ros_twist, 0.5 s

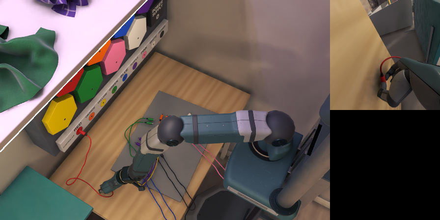R 598 308 3, 47 -21 -86, 42 91 0, 2, tips 18 34 106, 18 58 108, 6 44 66. Base. Camera 95 681 1493, 27 -48 -83, -86 -51 1

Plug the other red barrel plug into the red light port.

twist: {linear: {x: 0.000, y: 0.000, z: 0.000}, angular: {x: 0.00, y: 0.00, z: 0.00}}
gripper: {position: 0.005}
thumb: {thumb_x: 0.000, thumb_y: -0.010, thumb_z: 0.002}
index: {index_x: -0.002, index_y: 0.012, index_z: 0.003}
middle: {middle_x: 0.000, middle_y: 0.000, middle_z: 0.000}
cmd_vel: {linear: {x: 0.000, y: 0.000}, angular: {z: 0.000}}
